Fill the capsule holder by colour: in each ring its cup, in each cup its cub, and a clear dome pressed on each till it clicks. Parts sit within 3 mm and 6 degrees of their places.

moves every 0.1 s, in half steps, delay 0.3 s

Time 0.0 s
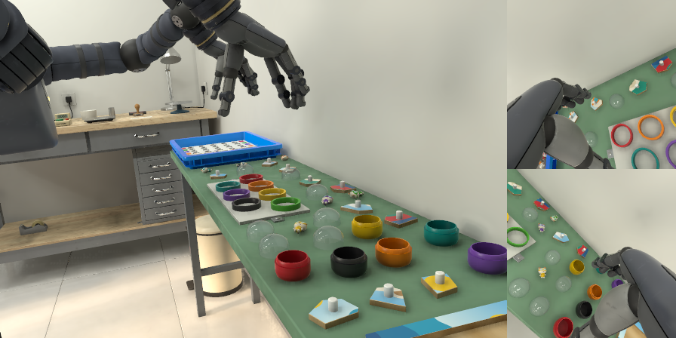C512 R502509412500600500587500550096t515488623i521606624m504606625r487607622l472604602e418448352 L488509519500600500413500450096t515512623i521394624m504394625r487393622l472396602e416478567

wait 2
Ri501500500r500489501l500498501
Ri502500500m501500500r500458494l502476507
Ri502500500m502500500r502437467l506446496
Rm502500500r503451448l507440468
Rl505463455
Rl501490466
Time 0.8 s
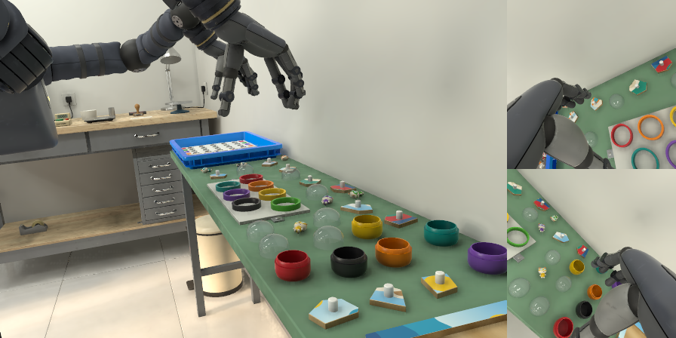C512 R502509412500600500587500550096t515488623i523605624m505606625r488561612l474575609e418448352 L488509519500600500413500450096t515512623i521394624m504394625r487393622l472396602e416478567

Rl500500486
Rr500500498l500502495
Rr500501496l500501497 L492502507
L484508518500502500500
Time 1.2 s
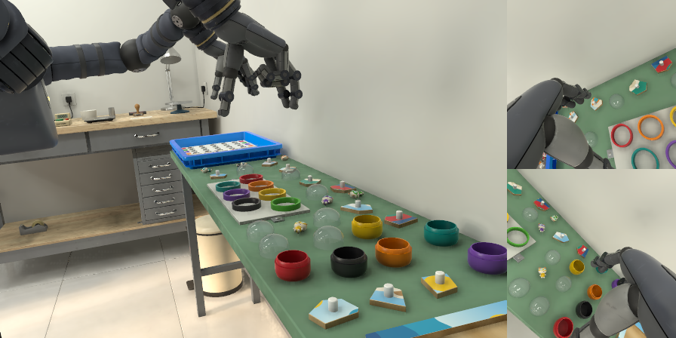C512 R502509412500600500587500550096t515488623i523606624m506606625r490540571l478538563e418448352 L488509519500600500413500450096t515512623i521394624m504394625r487393622l472396602e416478567

Rr500500498 L467516537500506500500
Rr500500499 L447524557500510500500
L431530571500514500500
L428532576500514500500e417524580
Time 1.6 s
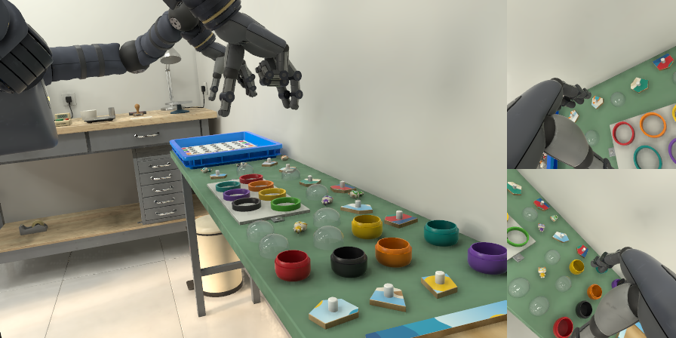C512 R502510411500600500587500550096t515488623i523606624m506606625r490540567l478539560e418448352 L485510523500600500412500452096t515512623i521394624m504394625r487393622l472396602e412480572

Re500500500 L426534577499514502500e405522576
L426532577499514502500e398526568
L428532576500514500500e391522561
L426536577500514500500e386520552
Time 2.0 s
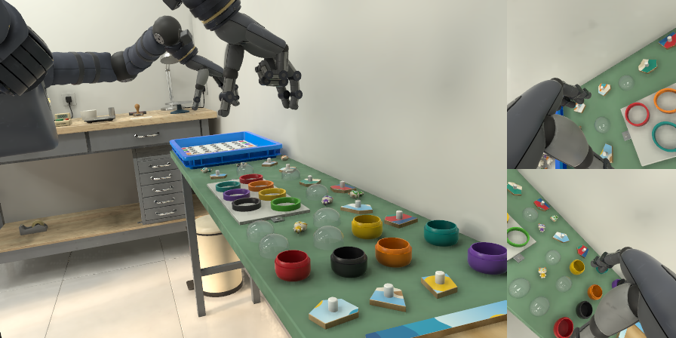C512 R502509412500600500587500550096t515488623i523606624m506606625r490540566l478539560e418449351 L470517539500600500408500461096t515512623i521394624m504394625r487393622l472396602e395486590

L428532579499514502500e383514542
L426532577499514502500e377508533
L426534577500512500500
L426534577500512500500
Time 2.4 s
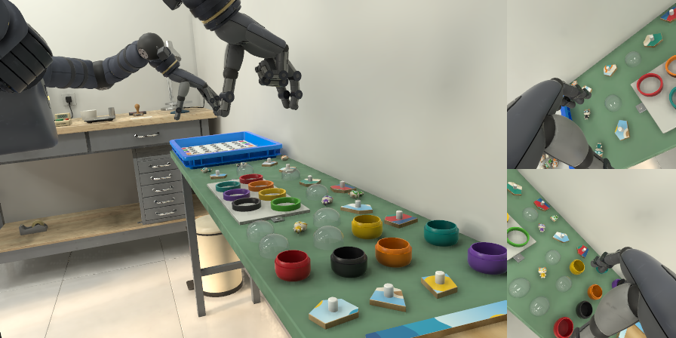C512 R502510412500600500587500550096t515488623i523606624m506606625r490540566l478539560e418448351 L455524556500600500404500471096t515512623i521394624m504394625r487393622l472396602e370490601

L426534577500514500500
L426532577500514500500
L429532577500512500500
L432532574500512500500
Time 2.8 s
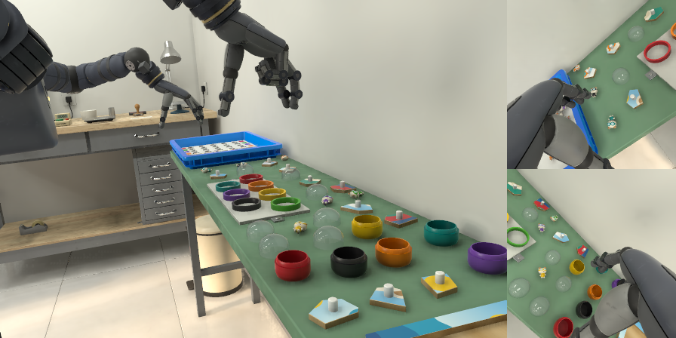C512 R502509412500600500587500550096t515488623i523606624m506606625r490540566l478539560e418448351 L439532573500600500402500481096t515512623i521394624m504394625r487393622l472396602e343491605

L445526559500510500500
L463518539502508501500
L480510523
hold
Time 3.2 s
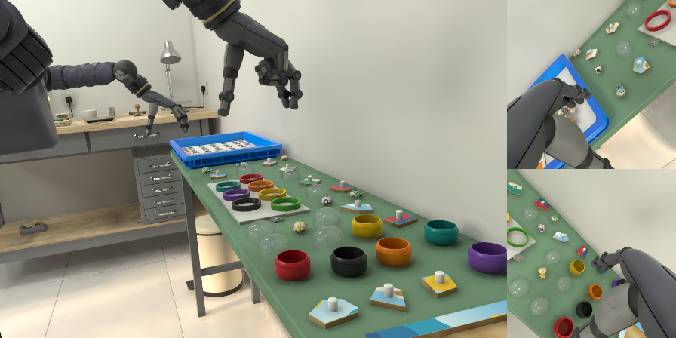C512 R502509412500600500587500550096t515488623i523606624m506606625r490540566l478539560e418448351 L425538588501600500401501489096t515512623i521394624m504394625r487393622l472396602e322487601

R500500500
hold
hold
hold
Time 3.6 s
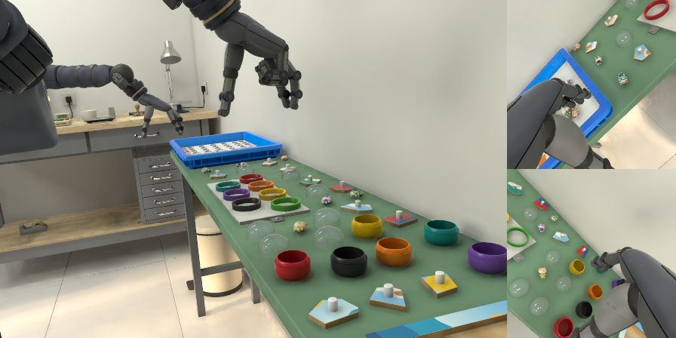C512 R502509412500600500587500550096t515488623i523606624m506606625r490540566l478539560e418448351 L422540591500600500400500491096t515512623i521394624m504394625r487393622l472396602e319486601

R502500507498496499500
R505502516497492500500
R508504526496488499500
R511506536494482498500
R512506544494478498500e546522505
R513508550494476498500e554526508
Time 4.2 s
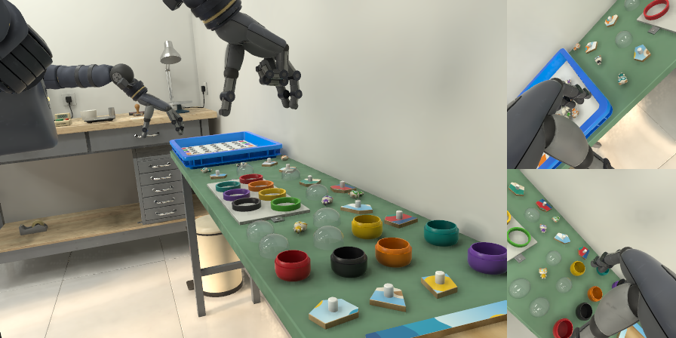C512 R503510414500600499585501553096t515488623i523606624m506606625r490540566l478539560e422450352 L422539591500600500400500491096t515512623i521394624m504394625r487393622l472396602e319487601

R515510554494474498500e557536508
R515510556495474496500e560548510
R515512556498474496500e559556512
R514512551501476496500e553568510
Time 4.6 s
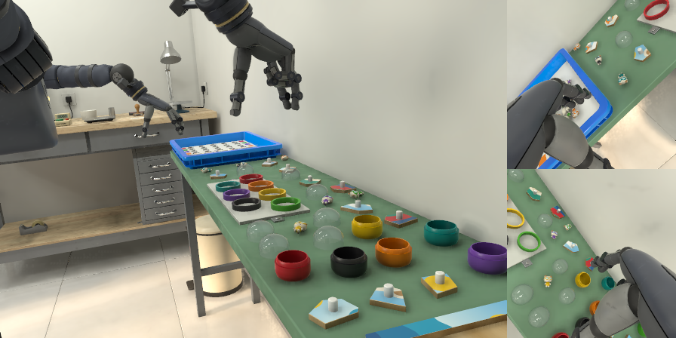C512 R505511423502600494575503566096t515488623i523606624m506606625r490540566l478539560e433456353 L422539591500600501400500491096t515512623i521394624m504394625r487393622l472396602e319486601

R513512542504478495500e544580508
R516514532505482494500e536586509
R518516516506488495500e526592509
R518518499507494498500e510596507
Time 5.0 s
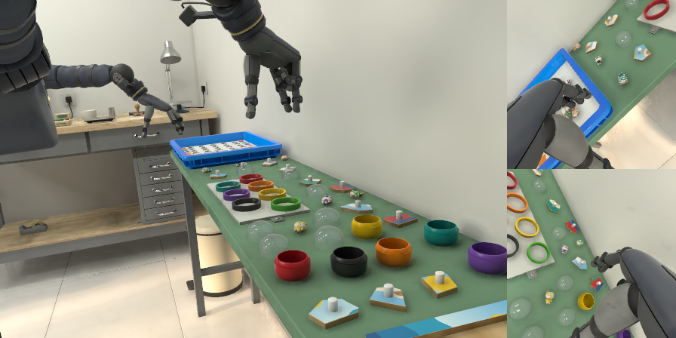C512 R509514435506600493561502579096t515488623i523606624m506606625r490540566l478539560e445470355 L422539591500600500400500491096t515512623i521394624m504394625r487393622l472396602e319486601

R519522482507498498500e498600503
R519530462507504500500e485598504
R515534446506510502500e473592502
R512538431505514504500e461580498
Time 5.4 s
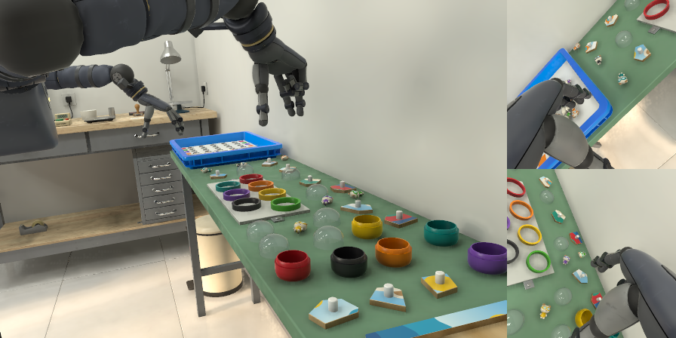C512 R513517437509600498555496584096t515488623i523606624m506606625r490540566l478539560e448491357 L422539591500600500400500491096t515512623i521394624m504394625r487393622l472396602e319487601

R505542421502516504500e454574498
R500544414501518506500e451566498
R494544412498518506500e450552497
R487540415498518506500
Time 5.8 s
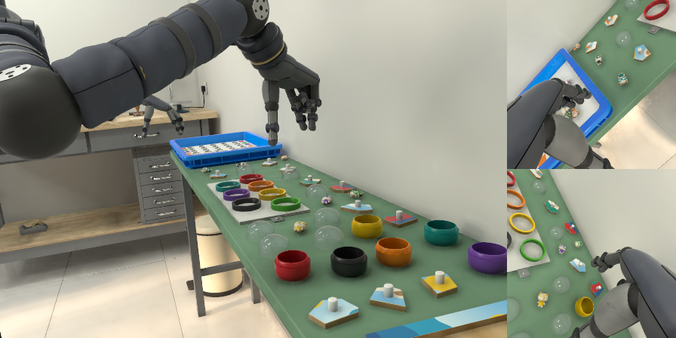C512 R516525424508600503561493579096t515488623i523606624m506606625r490540566l478539560e440509357 L422540591500600500400500491096t515512623i521394624m504394625r487393622l472396602e319486601

R484536422498518506500
R482530434498514506500
R484522448496510505500
R489516464496508505500
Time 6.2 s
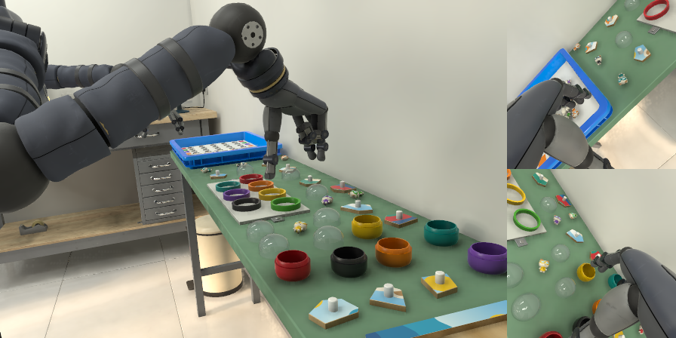C512 R513535406504600502571496570096t515488623i523606624m506606625r490540566l478539560e429520357 L422539591500600500400500491096t515512623i521394624m504394625r487393622l472396602e319486601

R493510482
hold
R500498500
hold
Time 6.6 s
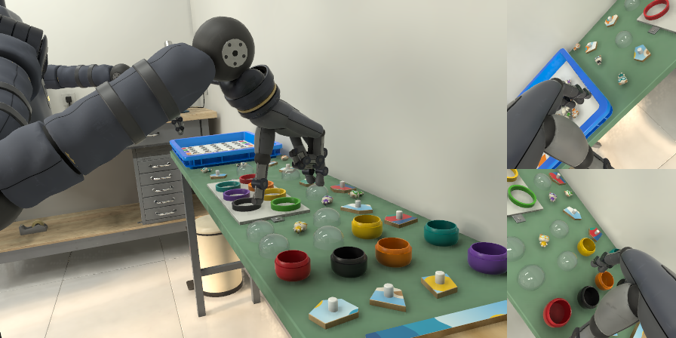C512 R510539396500600500577500564096t515488623i523606624m506606625r490540566l478539560e424523357 L422539591500600500400500491096t515512623i521394624m504394625r487393622l472396602e319486601

hold
R500512500t500505501i500491501m500494500
R500530500t500512501i500485501m500488500
R500552500t500512501i500487500m500488500
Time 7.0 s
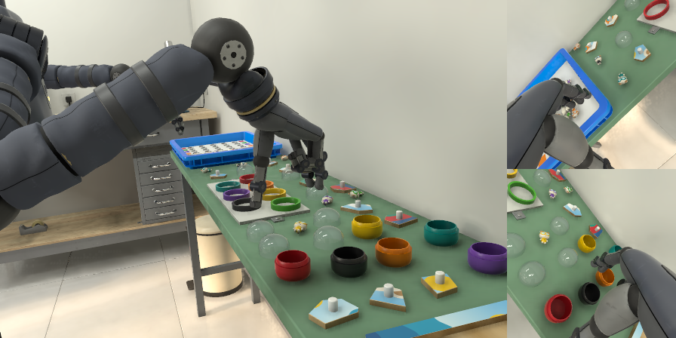C512 R510539395500600500577500564096t515488623i523606624m506606625r490540566l478539560e424523357 L422540591500600500400500491096t515512623i521394624m504394625r487393622l472396602e319486601

R499564502t500513500i501490500m500488500
R499556502t500505500m500495500
R500538500t500506500i500497500m500495500
R500520500t500504500i500498500m500498500l501500499
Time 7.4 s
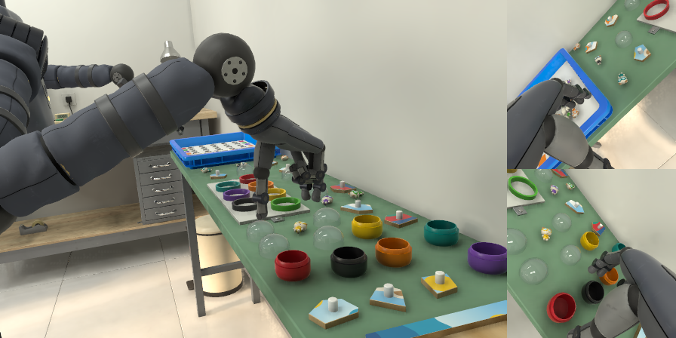C512 R510547395500600500577500564077t515500624i523590625m506594625r490540566l478539560e421527358 L422540591500600500400500491096t515512623i521394624m504394625r487393622l472396602e319486601

Rt500512500i499495500m500495500r500500498l501500498
Rt500502500i500499500m500498500r500500499l501500500
Rt500498500i500502500r500500501
R500502500r500500501l500500501
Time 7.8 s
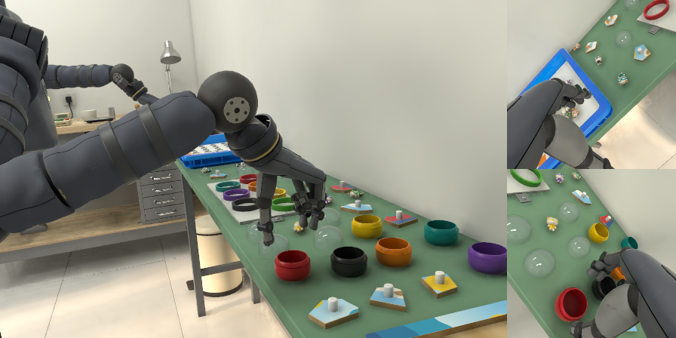C512 R510554395500600500577500564064t515508624i524585625m506588625r490540566l479539560e420529359 L422539591500600500400500491096t515512623i521394624m504394625r487393622l472396602e319486601

R501512498
R501528498
R500544500
R500554500
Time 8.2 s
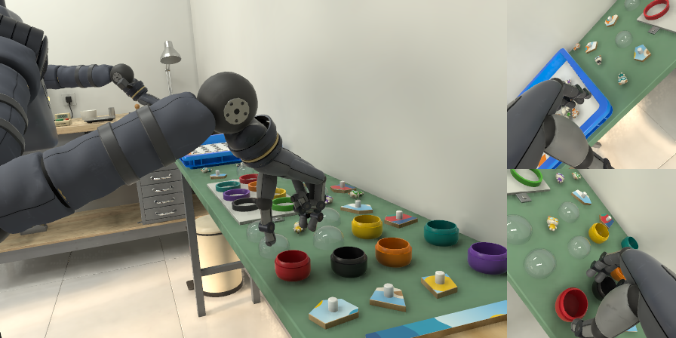C512 R510555396500600500577500564063t515508624i524586625m506586625r490540566l479539560e420529359 L422539591500600500400500491096t515512623i521394624m504394625r487393622l472396602e319486601

R501544498
R500526500
R500510500
hold
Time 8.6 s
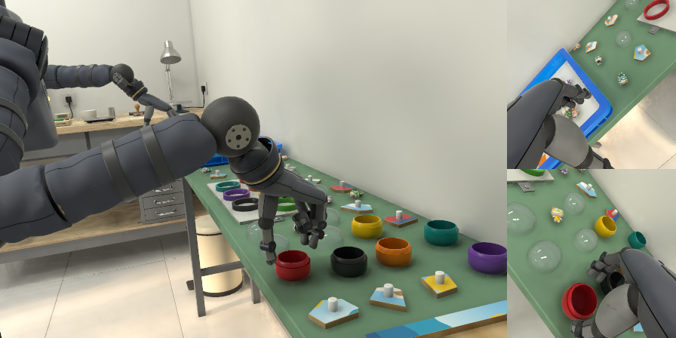C512 R510565395500600500577500564063t515508624i524586625m506586625r490540566l479539560e418532361 L422539591500600500400500491096t515512623i521394624m504394625r487393622l472396602e319486601

hold
Rt500504500i500496500m500496500
Rt500505500i500495500m500495500
Rt500505500i500495500m500495500
Rt500504500i500495500m500495500
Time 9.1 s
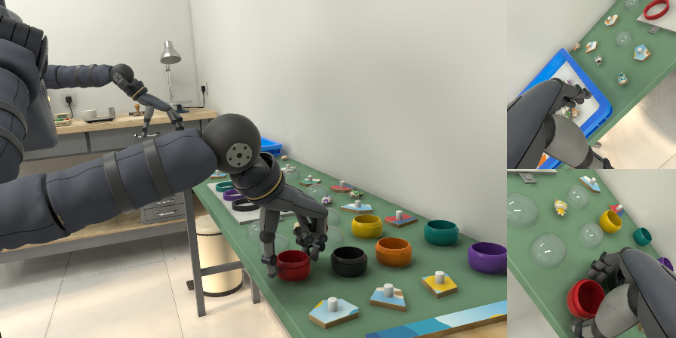C512 R510567395500600500577500564063t515508624i524586625m506586625r490540566l479539560e418532361 L422539591500600500400500491096t515512623i521394624m504394625r487393622l472396602e319486601

Rt500504500i500495500m500495500
Rt500504500i500495500m500495500
Rt500499500i500495500m501500500
Rt500502500i500499500m500499500
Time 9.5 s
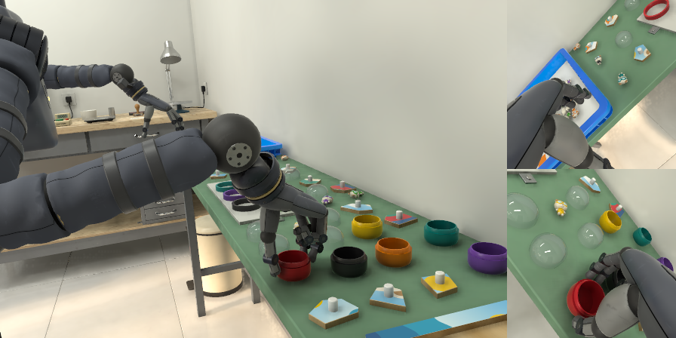C512 R510567395500600500577500564051t515513624i524579625m506579625r490540566l479539560e418532361 L422539591500600500400500491096t515512623i521394624m504394625r487393622l472396602e319486601

Rt500508499i500498499m500496499r500500498l500500499
Rt501515498i499496499m500493498r500500497l500500497
Rt501516498i499494499m500493498r500500497l501500497
Ri499492499m500492498r500500497
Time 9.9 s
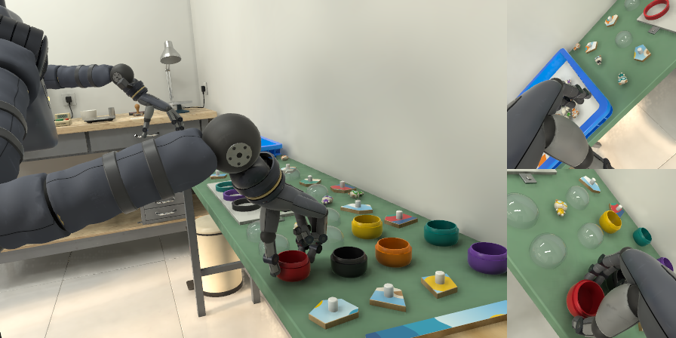C512 R510567395500600500577500564049t515513624i524577625m506578626r490540566l479539560e418532361 L422539591500600500400500491096t515512623i521394624m504394625r487393622l472396602e319486601

Rr500500497l501501497
Rr500500497
Rr500500497l500500498
Rr500500497l500500498
R500494500
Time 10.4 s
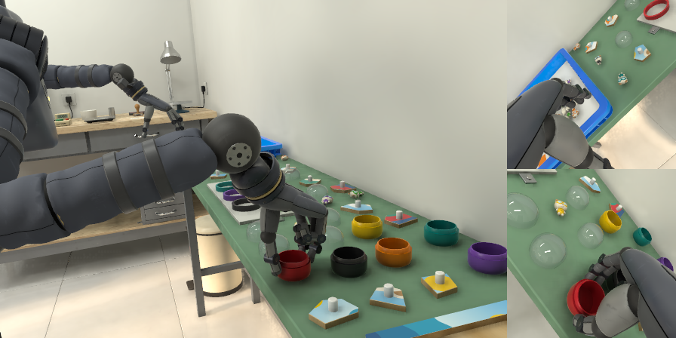C512 R510567395500600500577500564047t515515624i524576625m506577625r490540561l479540555e418532361 L422539591500600500400500491096t515512623i521394624m504394625r487393622l472396602e319486601

R502486501
R500468507r499501498l500501498e504486491
R498454516e508482489
R494454541
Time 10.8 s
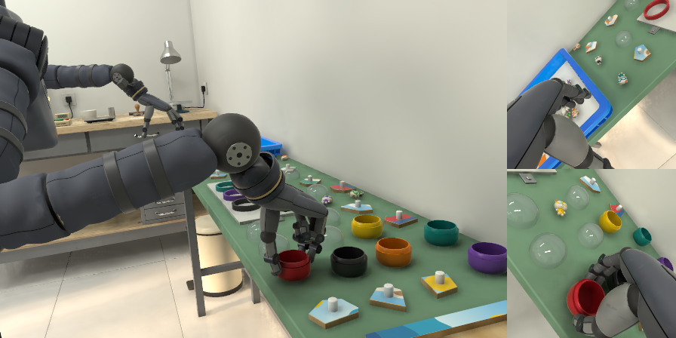C512 R510566395500600500577500564047t515515624i524576625m506577625r491540558l479540553e418532361 L422539591500600500400500491096t515512623i521394624m504394625r487393622l472396602e319486601

R491464566t500515498r500502499l500501499
R488480589
R487494603
R486498608
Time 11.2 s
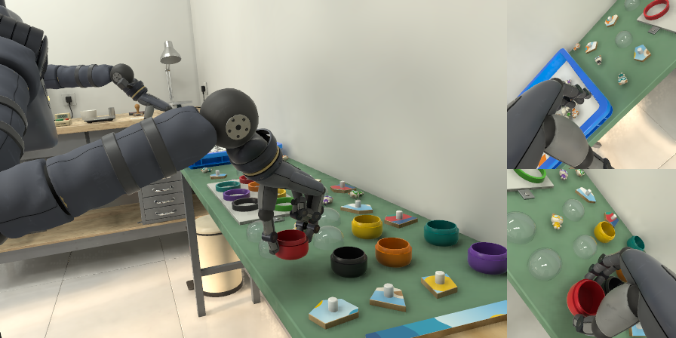C512 R509557402500600500577500564047t515515624i524576625m506577625r490541556l478541551e421529360 L422539591500600501400500491096t515512623i521394624m504394625r487393622l472396602e319486601

R486498608
R486500608
R488500606
R488500606
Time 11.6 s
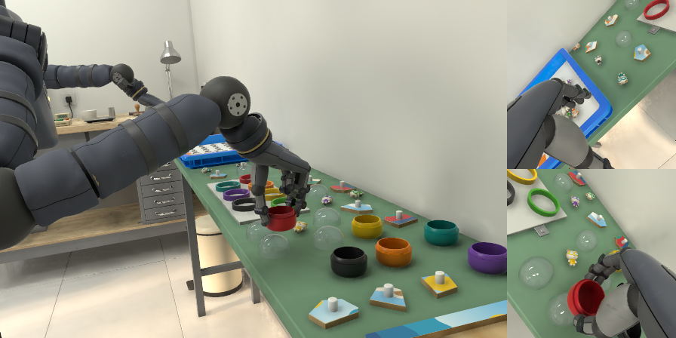C512 R507556423500600499577500564047t515515624i524576625m506577625r490542556l478542551e429529363 L422540591500600501400500491096t515512623i521394624m504394625r487393622l472396602e319486601

R486500608e549534565
R485500609
R485498609
R486498608
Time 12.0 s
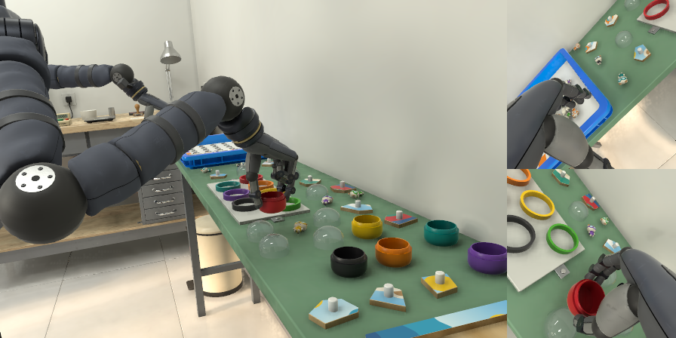C512 R504556446500600499577501564047t515515624i524576625m506577625r490542556l478542551e441533373 L422539591500600501400500491096t515512623i521394624m504394625r487393622l472396602e319486601

R485500606
R485500606
R486500608
R486498608
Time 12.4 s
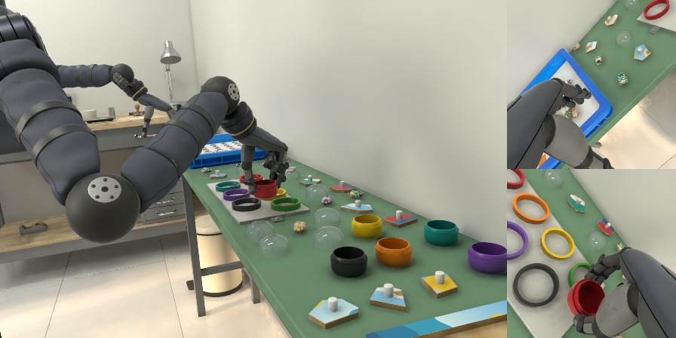C512 R502555470500600500577500564047t515515624i524576625m506577625r490542556l478542551e450540392 L422539591500600501400500491096t515512623i521394624m504394625r487393622l472396602e319486601

R488498606
R486500605
R485500606
R485500606
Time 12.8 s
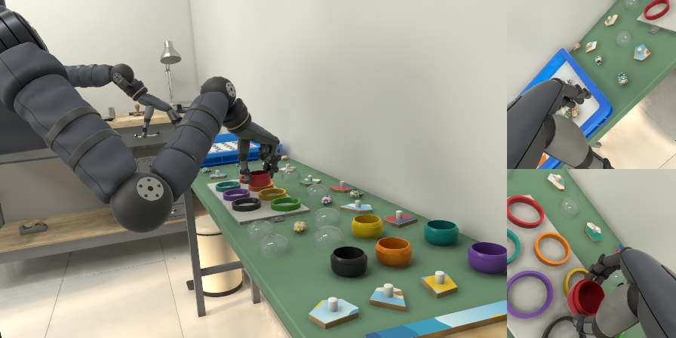C512 R499555493500600500577500564047t515515624i524576625m506577625r490542556l478542551e456544413 L422540591500600501400500491096t515512623i521394624m504394625r487393622l472396602e319486601

R486500605
R487504600
R487506593e511476568
R491510568e513478542
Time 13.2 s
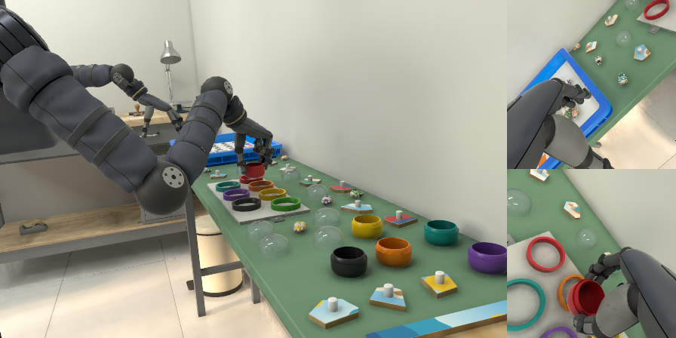C512 R496556516500600499577501564047t515515624i524576625m506577625r490542556l478542551e457543434 L422540591500600501400500491096t515512623i521394624m504394625r487393622l472396602e319486601

R495510539e503488525
R498508516t502515498
R500502503
hold
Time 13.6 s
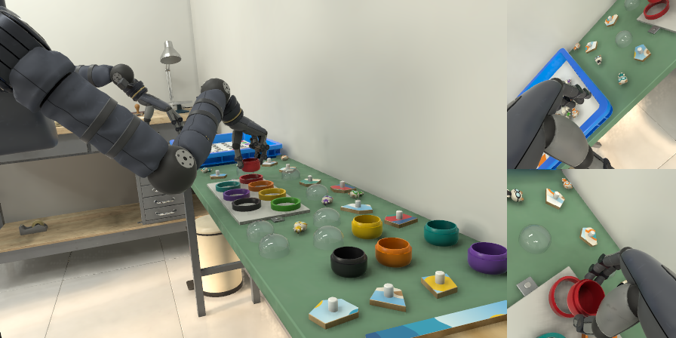C512 R494557534500600499577501564047t515515624i524576625m506577625r490542556l478542551e459539446 L422540591500600500400500491096t515512623i521394624m504394625r487393622l472396602e319486601

hold
R500510500
R497518500
R497526500501500498500
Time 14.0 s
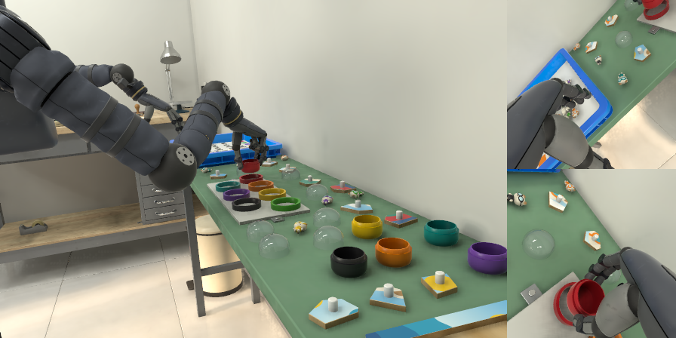C512 R494558535500600500577500564047t516515624i524576625m506577625r490542556l478542551e458539446 L422539591500600500400500491096t515512623i521394624m504394625r487393622l472396602e319486601

R498530499
R501524498
R500514500
hold
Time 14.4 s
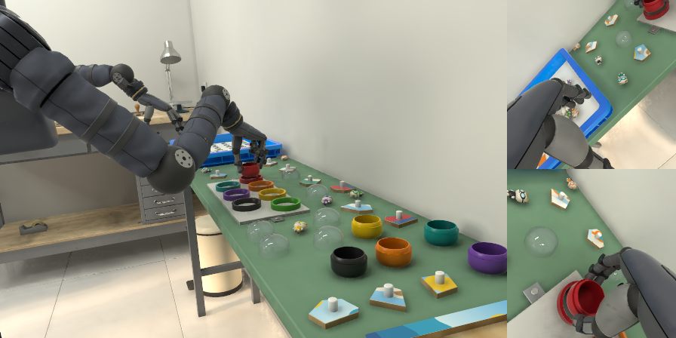C512 R494562535500600500577499564047t516515624i524576625m506577625r490542556l478542551e457541445 L422540591500600500400500491096t515512623i521394624m504394625r487393622l472396602e319486601

hold
hold
Rt500508499i500497499m500496499
Rt501500500i500500501m500499500
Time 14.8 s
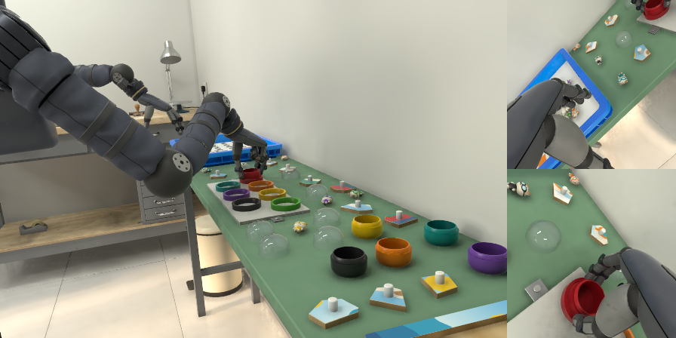C512 R494565535501600500577499564047t516515624i524576625m506577625r490542556l478542551e456541444 L422539591500600500400500491096t515512623i521394624m504394625r487393622l472396602e319486601

Rt500499500i500502500m500502500
R500502500t500498500i500503500m500503500
Rt500497500i500504500m500504500
Rt500493500i500508500m500508500r500499502l500499501
Rt500495500m500509500r500497503l501498505
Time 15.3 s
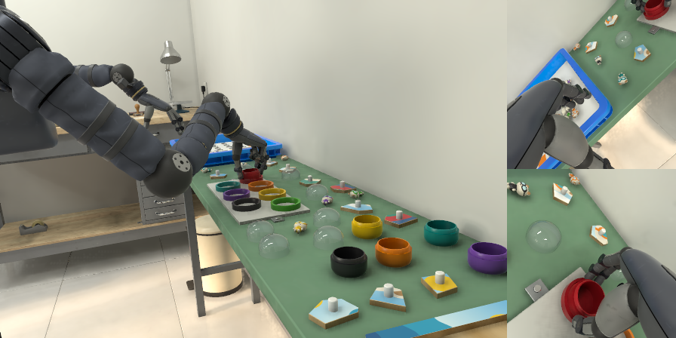C512 R494565535501600500577499564051t516513624i524578625m506579625r490542556l478542551e456541444 L422540591500600500400500491096t515512623i521394624m504394625r487393622l472396602e319486601

Rm500506500r500498506l500499504
Rm500501500r500499504l501498504
Rl500499504
R500496497r500500502l501499504
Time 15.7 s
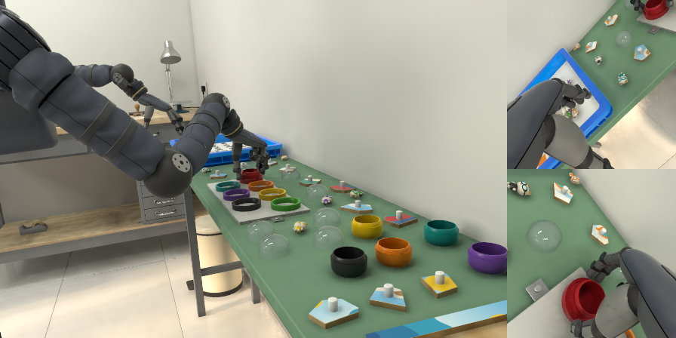C512 R494565535501600500577499564064t515507624i524586625m506587625r490540560l478540554e456542444 L422540591500600500400500491096t515512623i521394624m504394625r487393622l472396602e319486601

R502490494r500500502
R510486477r500500502
R522486451r500500502
R531488426500498500500r500500502
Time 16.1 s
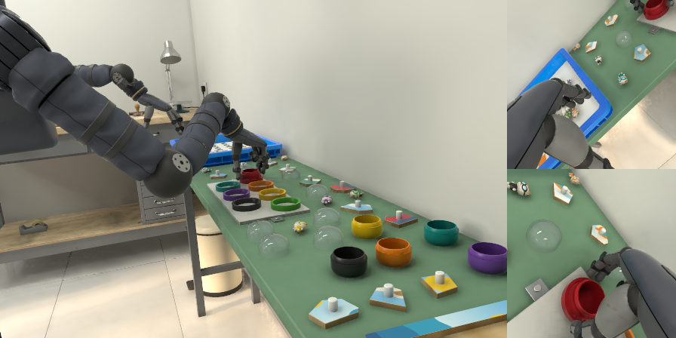C512 R494564534501600500577499564065t516507624i524586625m506587625r490540563l479539559e456541444 L422540591500600500400500491096t515512623i521394624m504394625r487393622l472396602e319486601

R538490406499496502500
R543494397499496502500
R546494397502496501500
R544494398500496500500e508486406
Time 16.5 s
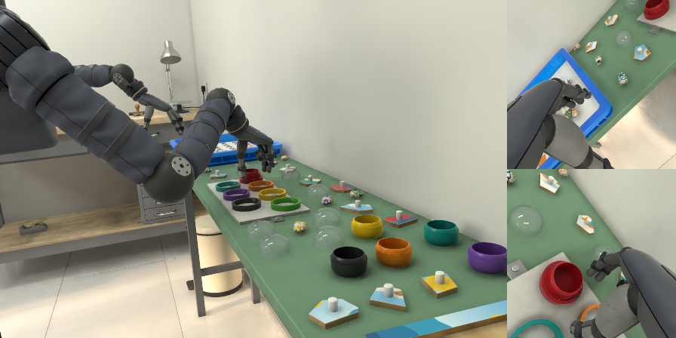C512 R500562520501600500576499565065t516507624i524586625m506587625r490540565l479539559e459542432 L422540591500600500400500491096t515512623i521394624m504394625r487393622l472396602e319486601

R543494397500496500500
R544494395500496500500
R543494397499496502500
R544494398499496502500
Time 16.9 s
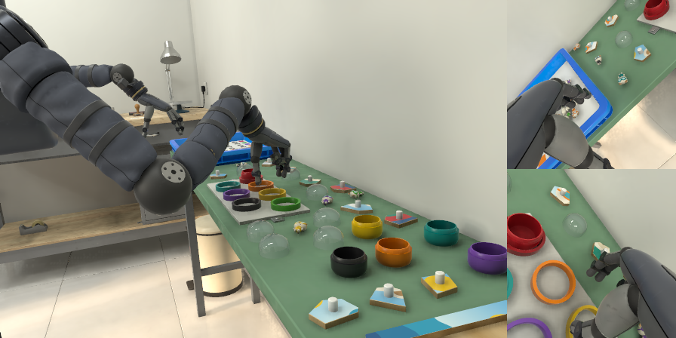C512 R509560498501600501574499568065t516507624i524586625m506587625r490540566l479539559e460539412 L422540591500600500400500491096t515512623i521394624m504394625r487393622l472396602e319486601

R544494398500496500500
R544494395
R544494395500496500500
R543496397
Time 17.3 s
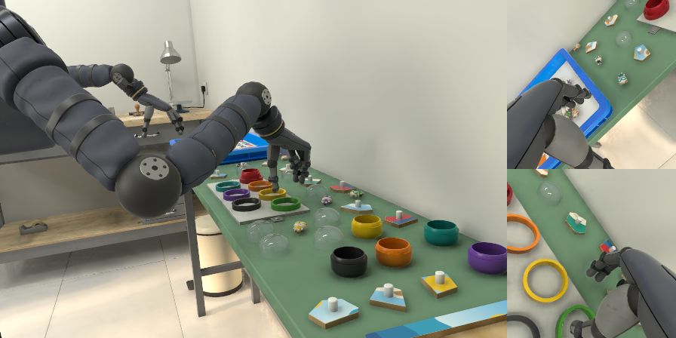C512 R518559475500600500571500570065t516507624i524586625m506587625r490540566l479539559e459534394 L422540591500600500400500491096t515512623i521394624m504394625r487393622l472396602e319486601

R544494398500496500500
R544494398
R543494397500496500500
R543494397
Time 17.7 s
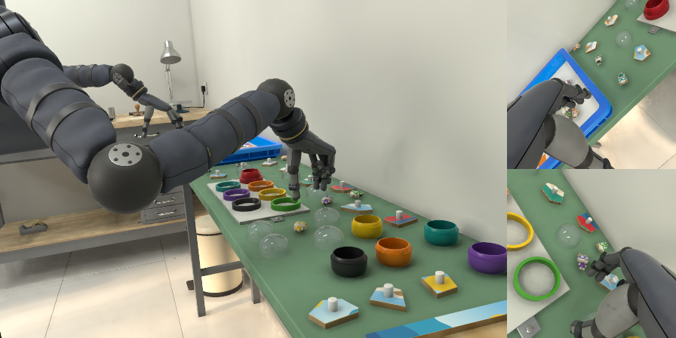C512 R527558453500600501570499572065t516507624i524586625m506587625r490540566l479539559e456526380 L422539591500600500400500491096t515512623i521394624m504394625r487393622l472396602e319486601

R544494395500496500500
R544496395
R543494397497496500500
R542494401497496500500
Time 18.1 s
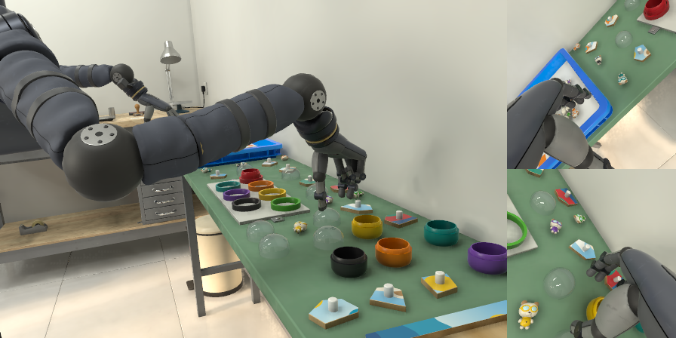C512 R537556430500600501568499574065t516507624i524586625m506587625r490540566l479539559e454519372 L422539591500600500400500491096t515512623i521394624m504394625r487393622l472396602e319486601

R542494404500496500500
R534496418
R522498444498498499500
R513498470
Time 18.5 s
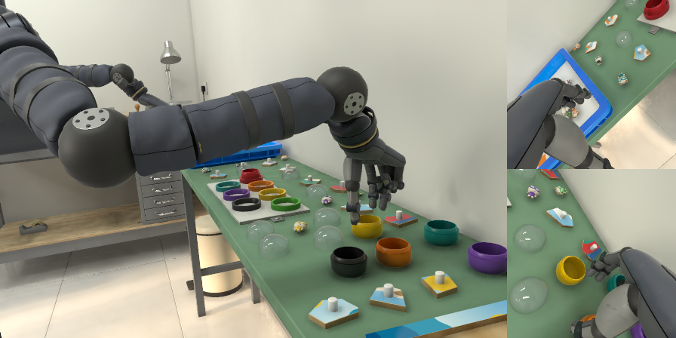C512 R546555409500600501566500576065t516507624i524586625m506587625r490540566l479539559e456515372 L422539591500600500400500491096t515512623i521394624m504394625r487393622l472396602e319486601

hold
hold
hold
R500500500
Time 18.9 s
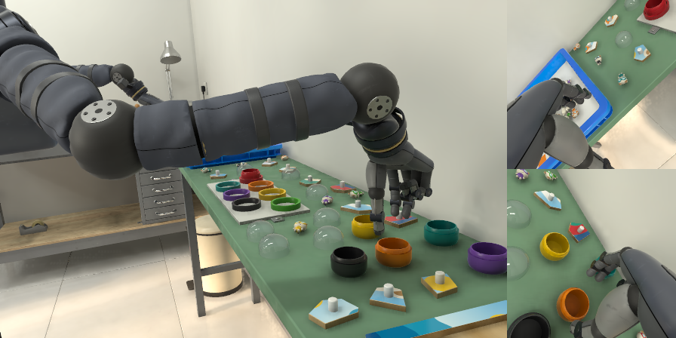C512 R549555400500600500565499576065t516507624i524586625m506587625r490540566l479539559e458514373 L422539591500600500400500491096t515512623i521394624m504394625r487393622l472396602e319486601

R501508498
R501520498
R502536501
R502552501
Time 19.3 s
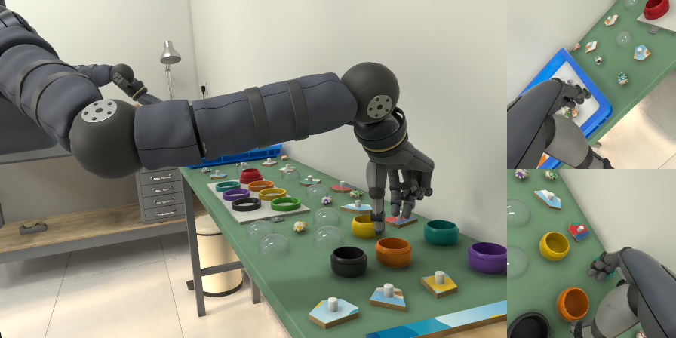C512 R549555400500600500565500576065t516507624i524586625m506587625r490540566l479539559e458514373 L422539591500600500400500491096t515512623i521394624m504394625r487393622l472396602e319486601

R502550501
R501534498
R501516498
hold
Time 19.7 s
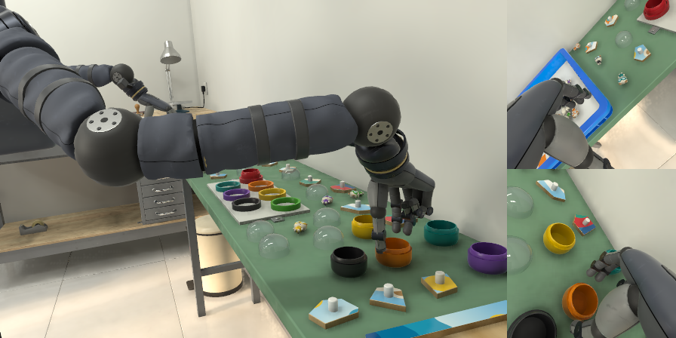C512 R549565400500600500565500576065t516507624i524586625m506587625r490540566l479539559e458518375 L422540591500600500400500491096t515512623i521394624m504394625r487393622l472396602e319486601

hold
Rt499505500i500495500m500496500
Rm500495500
Rt500505500i500495500m500495500
Rt500504500i500495500m500495500
